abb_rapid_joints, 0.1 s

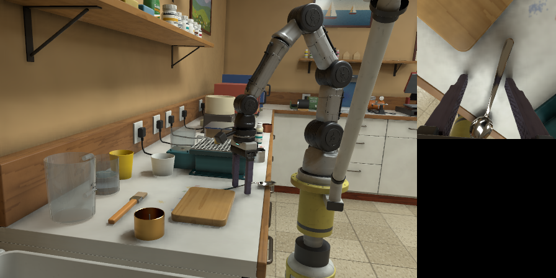R joints -29 -4 32 122 0 29 172, 235 130 15, 0 0 -100, 61 -79 0, 57. Camera 157 1072 343, 18 -96 -20, -98 -19 3
MoveAbsJ [-29.2,-3.8,32.4,122.0,-0.2,29.4,171.8], vmax, fine, tool0;
g_MoveTo 57.0;

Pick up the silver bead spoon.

MoveAbsJ [-29.2,-3.6,32.8,122.0,-0.2,28.7,171.8], vmax, fine, tool0;
